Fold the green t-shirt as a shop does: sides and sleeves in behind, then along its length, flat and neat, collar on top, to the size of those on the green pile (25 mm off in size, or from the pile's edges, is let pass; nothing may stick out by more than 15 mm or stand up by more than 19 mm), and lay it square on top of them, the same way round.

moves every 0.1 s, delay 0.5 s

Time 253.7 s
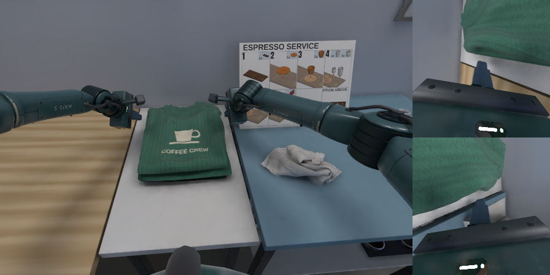C541 R520609408482575564493434575000e573556314 L438608404519574564497566425000e408539302 E495542

R485495503 L514494505501497502500
R485494503501501499500 L513494505501496502500e513497506
R486494503501501499500 L514495505501497502500e511502505
R487495503501501499500 L513495505501497501500e510502504
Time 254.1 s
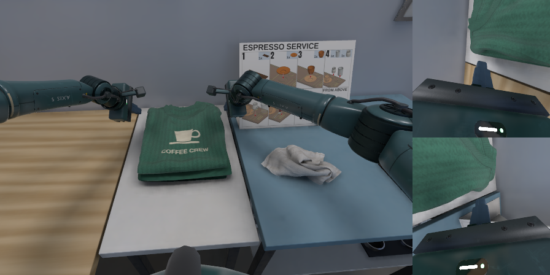C541 R519602409484575564493434575000e573553314 L439602405518574565497566425000e408535302 E495542

R492497502 L508497503
hold
hold
hold
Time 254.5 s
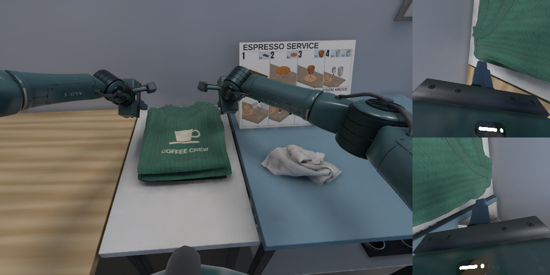C541 R512600410485574565493433574000e567552316 L445599407513574566498567426000e413532304 E495542

hold
L500500500
hold
hold
R500501499 L501500499499500501500
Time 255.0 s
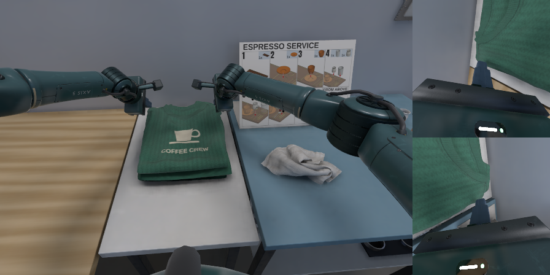C541 R510598411487574566493433574000e563551316 L448598408511573567500568426000e416533305 E495542

R499502498 L502501497
R499502497 L503502496
R499502497499500500500 L503503496499499501500e499502500
R499503497 L504502496
R498503497 L503502496499499501500
R499503497499500499500 L503502496
R499502498 L504502496499500501500
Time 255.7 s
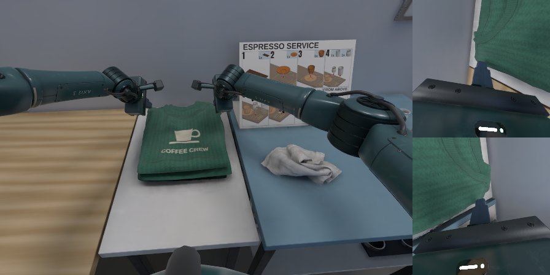C541 R509599410486574566493433574000e564551316 L449599407510574567499567426000e416532305 E495542

R499502498 L503503497
R499504498 L501504498
R500505499 L499505499
R500505500 L498506499
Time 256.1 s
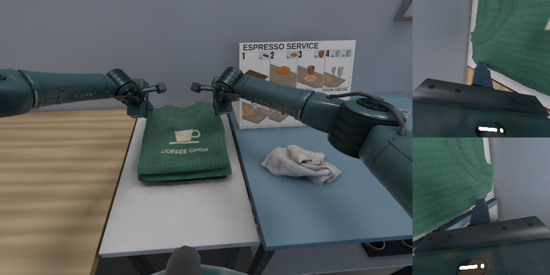C541 R509601409487575565493434575000e564552316 L450600405508575566499566425000e416532305 E495542

R500505500 L498506500
R500506500 L499506500
R500506500 L499505499
R500505500 L499505499500499500500
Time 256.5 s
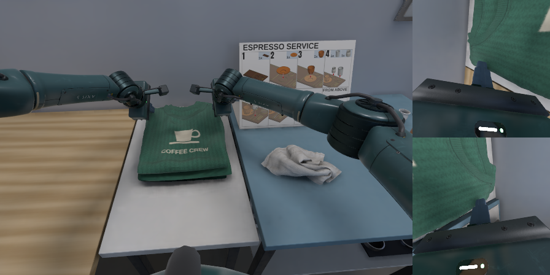C541 R508602408487575565492434575000e564552316 L451601404508576565499565424000e417532305 E495542

R500505499 L498506500
R500506499 L499506500
R500506500 L499505500
R500505500 L499505499
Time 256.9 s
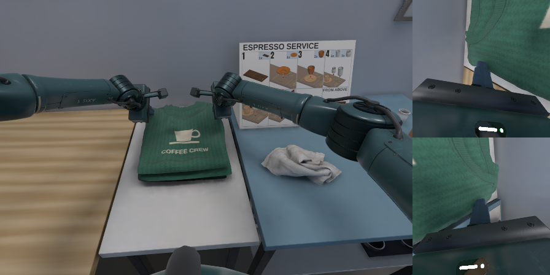C541 R509604408487575565492434575000e563553316 L450604404508576565499565424000e417533305 E495542

R501505500 L498506499
R501505500 L498506499
R500505500 L499505500
R500505500 L499505500
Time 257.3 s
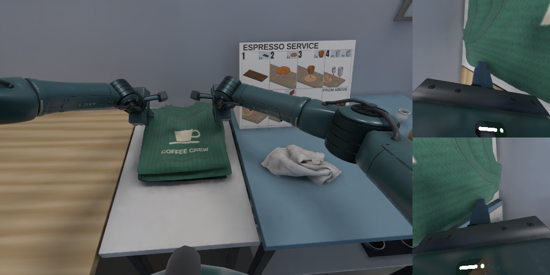C541 R509607408487575565493434575000e563554316 L450606404507576565499565424000e417535305 E495542

R500505500 L500505500
R500505500 L500504500
R500504500 L500504500
R501504500 L499504500
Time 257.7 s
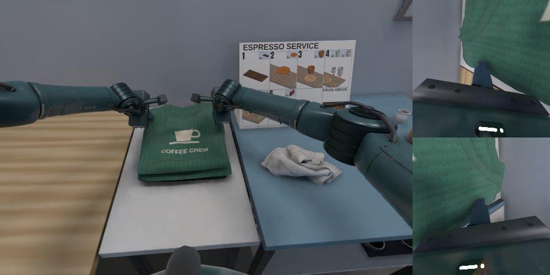C541 R509609408487575565493434575000e563556316 L449609403507576565499565424000e417536305 E495542

R500505500 L500505500
R500505500 L500505500
R500504500 L500505500
R501504500 L499504500
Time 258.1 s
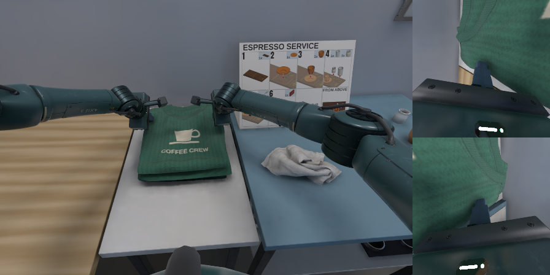C541 R509611408487575565493434575000e562557315 L449611403507576565499565424000e417538305 E495542

R500505500 L499504500
R500505500 L499505500
R500505500 L500505500
R500505500 L500505500
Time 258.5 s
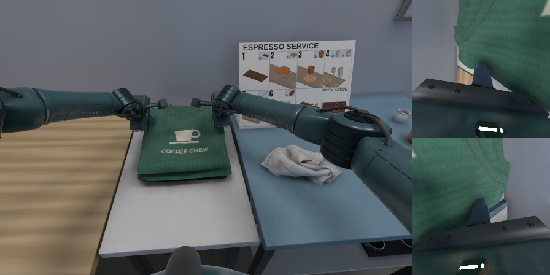C541 R509613408487575565493434575000e562557315 L449613403507576565499565424000e417539306 E495542

R500505500 L499505500
hold
hold
hold
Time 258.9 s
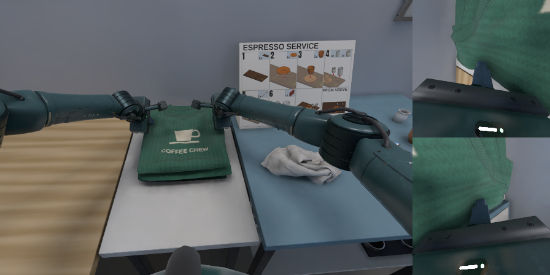C541 R509614408487575565493434575000e561558315 L449614403507575565499565424000e417540306 E495542

R501497500 L499497500
R501491500 L499491500
R500487501 L499488500
R500485501 L500487500
R500485501 L500486500
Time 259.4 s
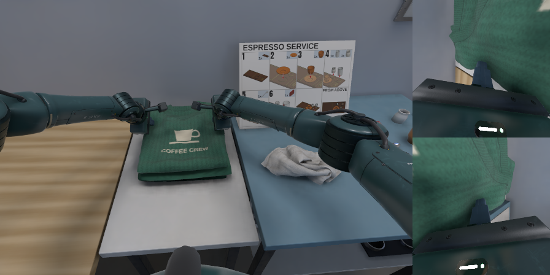C541 R509615408487575565493434575000e561559315 L449615404507575565499566425000e418540306 E495542

R501486500 L499486500
R504486500 L496485499
R508485500 L493486498
R509486499 L493486498
